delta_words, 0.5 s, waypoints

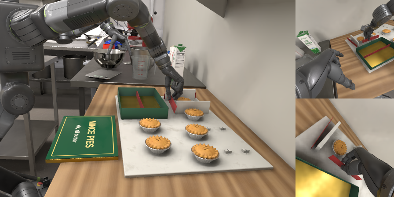R 123 313 945, -12 98 -19, 99 14 10, 0, tips 16 43 124, 24 54 125, 6 54 125, -10 42 55, -22 42 51. L -137 176 1208, 3 91 -42, -100 -1 -8, 72, tips 16 12 123, 16 -106 124, 6 -44 75, -10 -40 66, -22 -39 60. Base. Camera 375, 2 33 95, 100 -7 0

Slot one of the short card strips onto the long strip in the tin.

R left 17 up 52 near 6 tipaway 1 ccw 11 tipright 1t501506498i499496499m500496498r500500501l501500500 L right 0 close 1t500500500i500500500m500500500r500500500l500500500 B500500500
